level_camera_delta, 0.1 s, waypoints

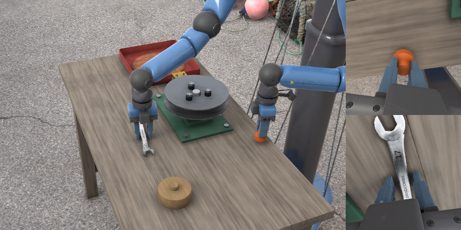R -97 977 1240, 0 100 0, -98 0 -21, 34. L 312 946 1224, 0 100 0, -3 0 100, 22. Base. Camera 994, 0 58 81, 100 -1 0

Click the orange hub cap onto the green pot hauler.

R500503500500501500500 L500500500500502500478 B500500500
